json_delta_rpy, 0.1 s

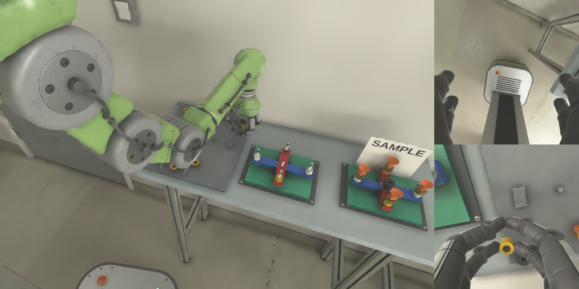R 519 -415 60, 1 0 -100, 35 94 1, 0, tips 18 -8 146, 18 5 146, -18 16 146, -18 -16 146. L 415 94 168, 0 0 -100, 17 -98 0, 126, tips 18 74 147, 18 -74 147, -18 -74 147, -18 74 147. Base. Camera -157 -431 721, 67 10 -74, 15 -99 0

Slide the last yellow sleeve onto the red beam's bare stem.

{"right": {"position": {"x": -10.9, "y": -18.8, "z": 8.5}, "rotation": {"roll": -0.1, "pitch": 0.2, "yaw": 0.0}}}
